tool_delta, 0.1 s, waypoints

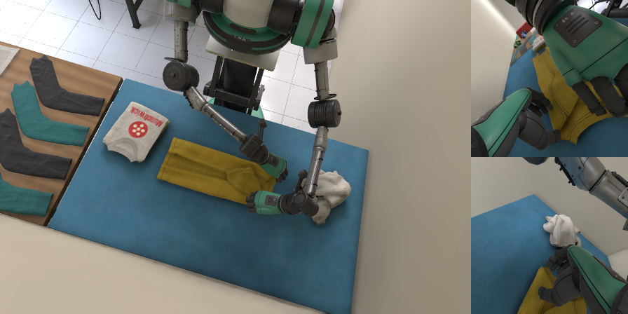R 228 987 326, 1 100 1, 96 -1 -27, 41, tips 15 19 125, 21 75 126, 4 75 126, -13 75 122, -28 77 109. L 184 989 198, -1 100 0, 96 1 -27, 41, tips 15 -19 124, 21 -75 125, 4 -75 125, -12 -75 122, -27 -77 109. Base. Camera 1031, 8 93 35, 100 -9 0

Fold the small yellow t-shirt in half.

R500500503500500502501t500500500i500500500m500500500r499500500l500500500 L500500503500500499499t500500500i500500500m500500500r500500500l500500500 B501500500
